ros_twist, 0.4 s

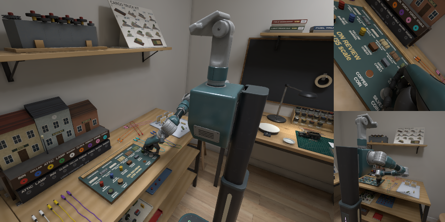R 379 5 30, 0 -1 -100, 94 33 0, 9, tips 18 29 107, 18 63 108, 6 44 67, -10 41 60, -22 41 54. Base. Camera -118 651 680, 48 -78 -40, -85 -53 2

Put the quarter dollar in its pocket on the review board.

twist: {linear: {x: 0.002, y: 0.001, z: -0.010}, angular: {x: 0.00, y: 0.00, z: 0.00}}
gripper: {position: 0.007}
thumb: {thumb_x: 0.000, thumb_y: 0.000, thumb_z: 0.000}
index: {index_x: 0.000, index_y: 0.000, index_z: 0.000}
middle: {middle_x: 0.000, middle_y: 0.000, middle_z: 0.000}
ring: {ring_x: 0.000, ring_y: 0.000, ring_z: 0.000}
little: {little_x: 0.000, little_y: 0.000, little_z: 0.000}
cmd_vel: {linear: {x: 0.000, y: 0.000}, angular: {z: 0.000}}
